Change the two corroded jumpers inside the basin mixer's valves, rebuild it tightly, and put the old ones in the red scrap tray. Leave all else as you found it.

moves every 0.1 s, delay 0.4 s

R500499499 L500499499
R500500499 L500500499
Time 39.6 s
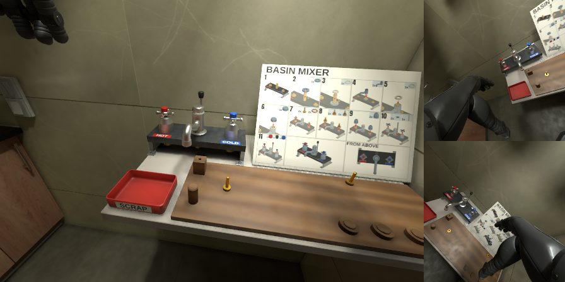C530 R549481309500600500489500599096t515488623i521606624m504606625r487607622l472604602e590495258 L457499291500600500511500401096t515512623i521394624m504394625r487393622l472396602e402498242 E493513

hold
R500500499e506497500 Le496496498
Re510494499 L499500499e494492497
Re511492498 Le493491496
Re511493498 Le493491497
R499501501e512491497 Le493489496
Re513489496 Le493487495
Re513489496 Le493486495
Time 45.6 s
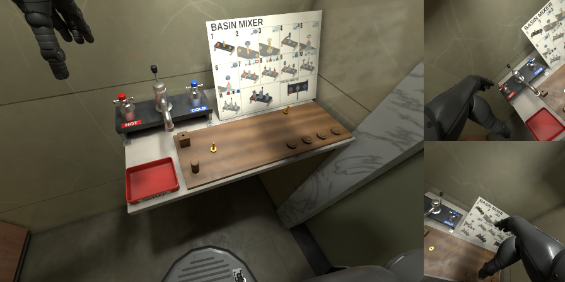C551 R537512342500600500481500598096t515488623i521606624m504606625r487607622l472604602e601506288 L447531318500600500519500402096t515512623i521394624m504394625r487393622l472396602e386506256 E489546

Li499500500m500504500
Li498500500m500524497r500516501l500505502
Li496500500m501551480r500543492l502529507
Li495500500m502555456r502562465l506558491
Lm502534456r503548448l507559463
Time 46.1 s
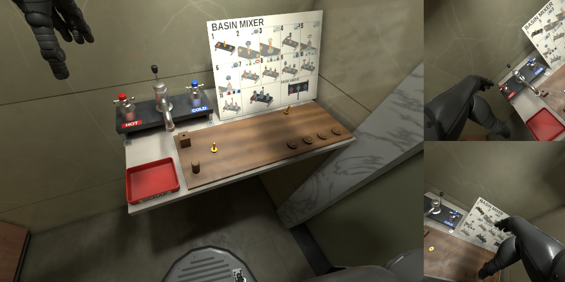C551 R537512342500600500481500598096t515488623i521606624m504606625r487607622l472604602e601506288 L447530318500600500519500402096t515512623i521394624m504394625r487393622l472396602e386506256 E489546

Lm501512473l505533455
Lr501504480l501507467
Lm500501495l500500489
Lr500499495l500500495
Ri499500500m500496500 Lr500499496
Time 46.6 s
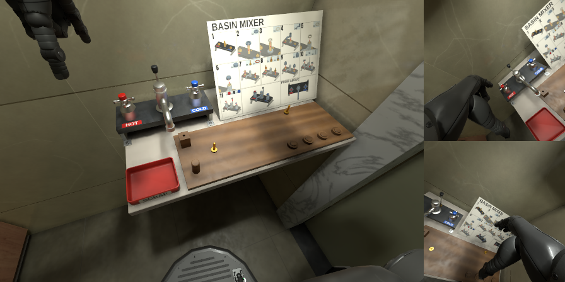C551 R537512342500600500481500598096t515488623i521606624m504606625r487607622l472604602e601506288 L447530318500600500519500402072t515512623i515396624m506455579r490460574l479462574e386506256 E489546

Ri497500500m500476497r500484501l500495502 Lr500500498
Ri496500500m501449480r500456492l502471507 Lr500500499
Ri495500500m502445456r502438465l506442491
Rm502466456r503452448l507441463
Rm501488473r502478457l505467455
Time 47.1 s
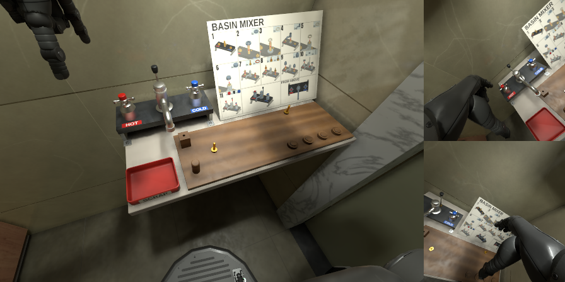C551 R537512342500600500481500598096t515488623i520606624m504599625r487603622l472603603e601506288 L447530318500600500519500402071t515512623i515396624m506456574r490460566l478461560e386506256 E489546

Rl501493466
Rm500499495r500500495l500500489
Rm500499496r500500498l501500496
Rr500500498l501500498
hold
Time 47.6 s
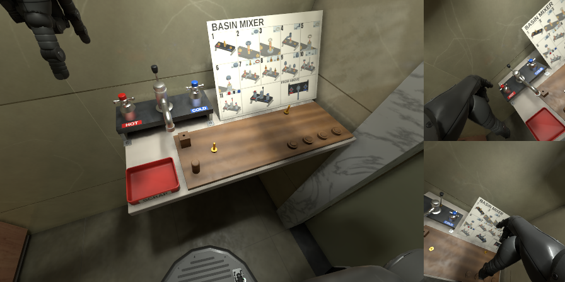C551 R537512342500600500481500598072t515488623i515605624m506544578r490539570l478539565e601506288 L447530318500600500519500402071t515512623i515396624m506456574r490460566l478461560e386506256 E489546

Rr500500498
Rr500501499
Rr500501499
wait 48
R494508498t500502501i500492502 L497506503501500500500t500498501i500502501
R488519496501500500500t500507502i500487502 L493515509502500500500t500493501i500508501
R481531495501501500500t500512501i500484501 L488526515503501501500t500488501i500512501
R476539494501501500500t500513501i500488500 L486533520505501501500t500486501i500512500
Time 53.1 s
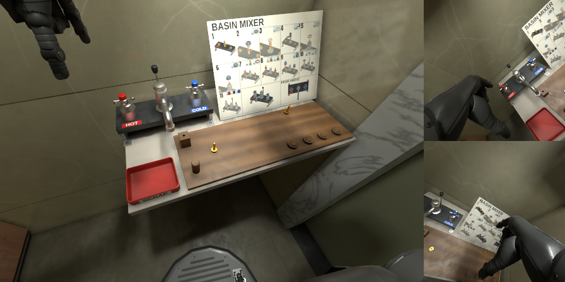C551 R537512342500600500481500598072t515488623i515605624m506543574r490540566l479539560e601506288 L447530318500600500519500402071t515512623i515396624m506456574r490460566l478461560e386506256 E489546

R473544493501501500500t500510500i500490500 L484537522506501501500i500511500
R473545493502501501500i500488500e497506508 L483538523506501501500i500510500e488521501
R473545493t500503498i500488500e494505509 L484539522505501501500t500497498i500504500e489520501
R474545492502500500500t500508500i500489500e491505512 L486539521505501500500t500492500i500504500e491521503
R475543492502500500500t500511500i500488500e488505514 L489538519t500496500i500505500
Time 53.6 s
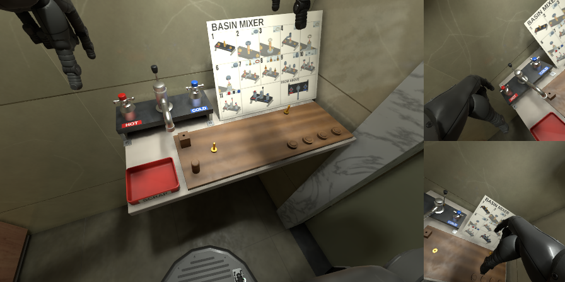C551 R529527341500600502482498598049t515501626i515587625m506543574r490540566l479539560e602510292 L442543326499600505517505402051t515498627i515410626m506456574r490460566l478461560e381515257 E489546

R477538493t500511500i500488500e486504514 L492534516502500500500t500482499i501521497m500500497r500500498l501499498
R482530495501501501500t500510500i500494500e488504512 L495527511t500498500i499500500m500501500r499500500l501500500
R489520496t500510500i500495500e491503508 L497518507t500499500i500497500m500500501r500500501
R495509497t500511500 L499507503501500501500t500505500i499489501m500500502r500500501l500500501
Rt500512500
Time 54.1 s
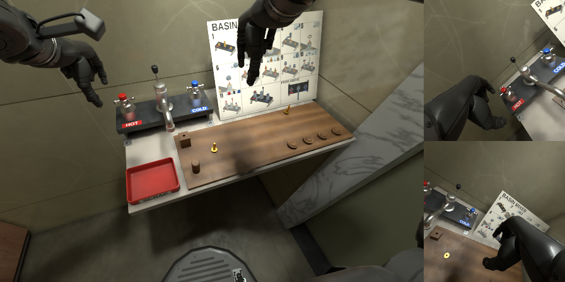C551 R515551337499600505483495598029t515512625i515570626m506543574r490540566l479539560e597513298 L435564338498599512516512402037t515490625i515420626m506456574r490460566l478461560e377525259 E489546

Rt500510498i501489497m500500499r500500499l500500499
R501499499t500502500i500499500m500501500l500501500
Rt500503499i500498499l500501500
Rt500500501i499505501m500500501l500500501
Rt500501500
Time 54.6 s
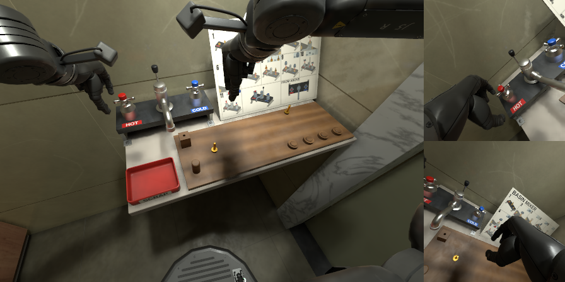C551 R510559336499600506484494599010t515528625i515563626m506543574r490540566l479539560e594513300 L434571341498599514516514402035t515487624i515419626m506456574r490460566l479461560e377527260 E489546

Rl500499500
hold
hold
L500499499
hold
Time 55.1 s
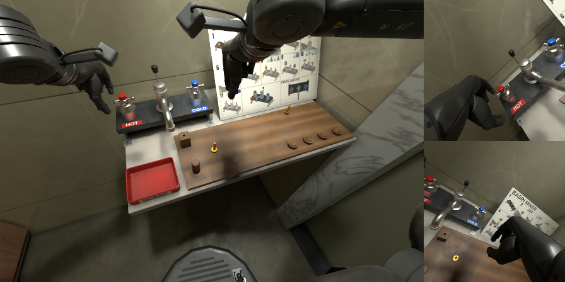C551 R510559336499600506484494599006t515531624i515561625m506544575r490540566l478539560e594514300 L434571341497599514516514402035t515487624i515419626m506456574r490460566l479461560e377527260 E489546

hold
R501498498 L501498498
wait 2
L500499499
hold
L501505499
L502516498
L502523498
L501523498
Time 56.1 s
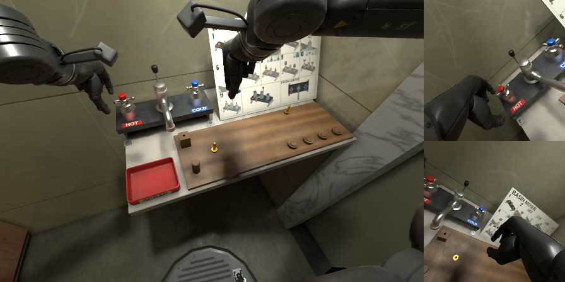C551 R510559336499600506484494599006t515531624i515561625m506544575r490540566l478539560e594513300 L434570341497599514516514402035t515487624i515419626m506456574r490460566l479461560e376527260 E489546

L501517498
L503508498
L506502497
L509499497
L512499499
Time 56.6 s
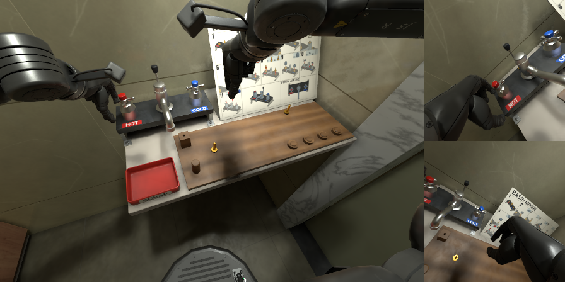C551 R510559336499600506484494599006t515531624i515561625m506544575r490540566l478539560e594513300 L434580340497599513516514402035t515487624i515419626m506456574r490460566l479461560e376532261 E489546

L515499503e510494512
L516498509i501501500e512495515
L515498515e514496517
L507499520e511499514
L497498523i501499500e506500508
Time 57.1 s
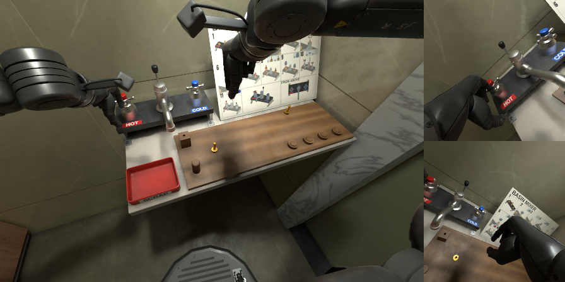C551 R510559336499600506484494599006t515531624i515561625m506544575r490540566l478539560e594513300 L438582340497599514516514402036t515487624i514418625m506456574r490460566l479461560e378531265 E489546

L486499519
L479499511
L476498500i500497500
L477498489
L484498481
